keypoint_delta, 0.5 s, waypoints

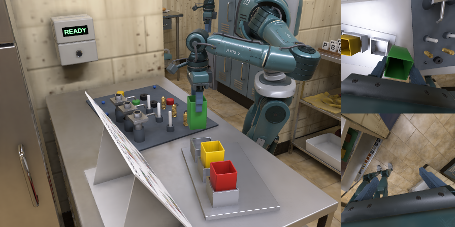R 207 387 1809, 0 100 0, 24 0 97, 110. L 75 427 916, 0 100 1, -13 -1 99, 56. Base. Camera 1475, -1 45 89, 100 2 0

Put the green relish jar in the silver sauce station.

R500500500 L513509424498501494501500504 B500500500
